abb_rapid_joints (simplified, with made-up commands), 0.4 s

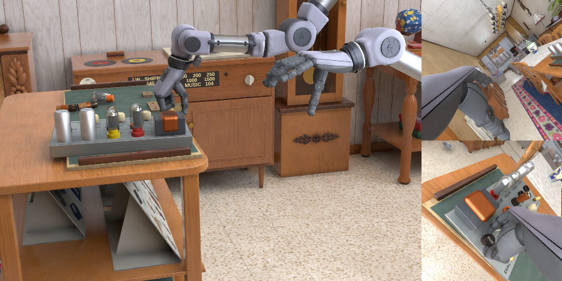R joints 35 -3 60 -5 -78 -7, 607 -256 81, -32 -12 -94, 94 11 -34, 14, tips 15 28 124, 23 70 126, 5 44 74, -11 40 66, -27 38 59. L joints -17 3 135 0 -45 0, 455 281 250, 59 4 -80, -80 5 -59, 96, tips 15 12 123, 26 -105 124, 5 -106 125, -16 -106 122, -40 -102 103. Torso joints 609. Base. Camera 902 1504 573, -21 -93 -31, -97 23 -2
T_ROB_R: MoveAbsJ [35.1,-2.9,60.4,-4.6,-77.9,-7.4], v10, fine, tool0;
T_ROB_R: g_MoveTo 14.4;
T_ROB_R: Set_thumb [15.2,27.6,124.4];
T_ROB_R: Set_index [22.6,70.5,125.5];
T_ROB_R: Set_middle [5.0,43.6,74.0];
T_ROB_R: Set_ring [-11.3,40.3,65.7];
T_ROB_R: Set_little [-27.1,37.8,59.4];
T_ROB_L: MoveAbsJ [-17.2,3.4,135.1,-0.1,-44.5,-0.1], v10, fine, tool0;
T_ROB_L: g_MoveTo 96.0;
T_ROB_L: Set_thumb [15.0,12.0,123.1];
T_ROB_L: Set_index [25.9,-105.4,124.4];
T_ROB_L: Set_middle [5.0,-106.2,125.3];
T_ROB_L: Set_ring [-16.1,-106.3,121.7];
T_ROB_L: Set_little [-39.7,-102.0,103.2];
Set_torso [609.3];
Set_base [0.0,0.0,0.0];

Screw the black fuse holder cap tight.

T_ROB_R: MoveAbsJ [35.4,-4.6,57.9,-15.6,-79.8,28.3], v150, fine, tool0;
T_ROB_R: g_MoveTo 0.0;
T_ROB_R: Set_thumb [16.1,37.7,121.3];
T_ROB_R: Set_index [21.5,57.9,122.4];
T_ROB_R: Set_middle [5.0,43.6,71.0];
T_ROB_R: Set_ring [-11.3,40.3,62.7];
T_ROB_R: Set_little [-27.1,37.8,56.1];
T_ROB_L: Set_thumb [15.0,11.9,123.1];
